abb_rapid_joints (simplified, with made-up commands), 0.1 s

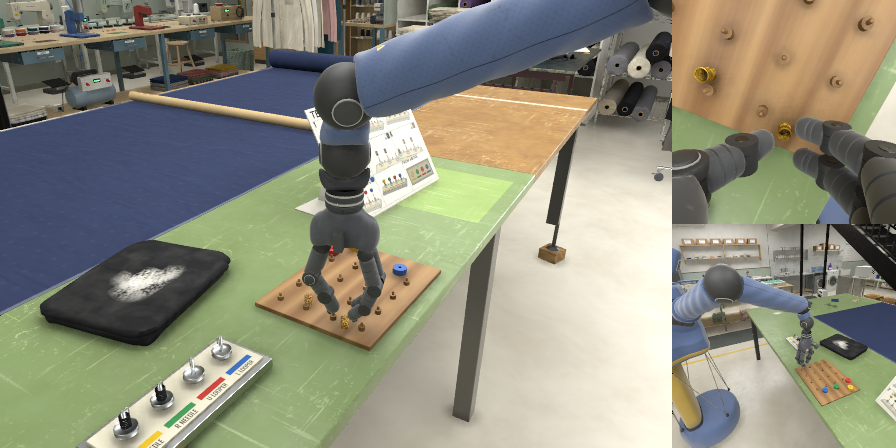R joints -26 116 6 101 -64 19 -75, 613 -712 909, -1 0 -100, -99 -13 1, 17, tips 0 -20 177, 15 19 178, -15 19 178. Torso joints 617. Base. Camera 358 16 1422, 31 -85 -43, -94 -35 0
MoveAbsJ [-25.6,116.1,5.8,101.1,-64.2,18.7,-74.8], v10, fine, tool0;
g_MoveTo 16.7;
Set_thumb [0.0,-20.2,177.0];
Set_index [15.2,19.0,178.0];
Set_middle [-15.2,19.1,178.1];
Set_torso [617.3];
Set_base [0.0,0.0,0.0];

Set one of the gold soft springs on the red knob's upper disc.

MoveAbsJ [-26.5,116.1,6.1,100.9,-63.6,18.5,-74.5], v40, fine, tool0;
Set_thumb [0.0,-20.3,176.9];
Set_index [15.2,19.6,178.0];
Set_middle [-15.2,18.5,178.1];
